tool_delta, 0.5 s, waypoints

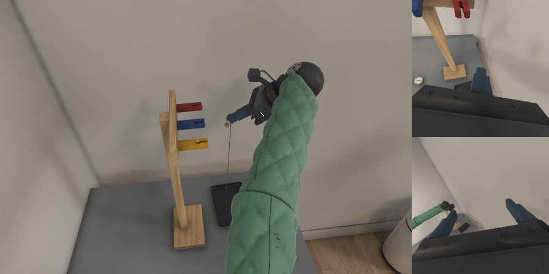R 884 157 613, -83 7 55, 56 11 82, 110. L 55 445 586, -74 64 23, 29 0 96, 0. Camera 828, -3 66 75, 100 4 0

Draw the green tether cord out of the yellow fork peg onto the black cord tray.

R500500500500500500500 L472472538500499500500
